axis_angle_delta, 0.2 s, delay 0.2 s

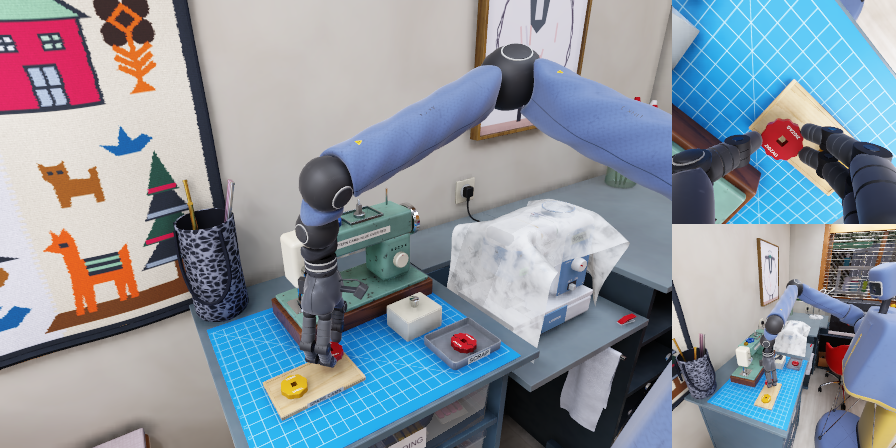R 592 295 891, 0 0 -100, -68 73 0, 45, tips 0 -38 176, 15 29 178, -15 29 178. Camera -26 539 1447, 84 -38 -40, -44 -90 -7

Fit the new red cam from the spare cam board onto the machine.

position: -0.1 0.0 1.5; rotation: 0.44 0.89 0.13 0.1; gripper: 3.0; thumb: 0.0 1.2 -0.3; index: 0.0 -0.8 -0.2; middle: 0.0 -0.7 -0.2
